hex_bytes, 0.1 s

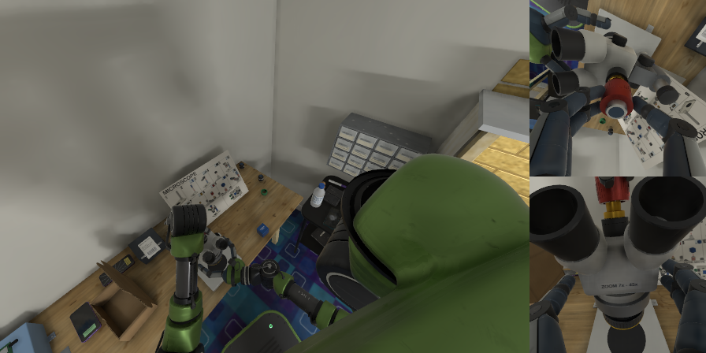R -201 739 272, -80 6 60, 60 0 80, 113, tips 0 -66 146, 12 64 146, -12 64 146. L -242 622 306, 6 98 21, -92 -3 38, 31, tips 0 24 145, 12 -24 146, -12 -24 146. Base. Camera 1707, 0 73 68, 100 0 0

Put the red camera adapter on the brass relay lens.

8028068078008008001EC80081B8008007DC7FB8007E07FB8067FB80A8138097FCDF8800800800800800800800800800800800800
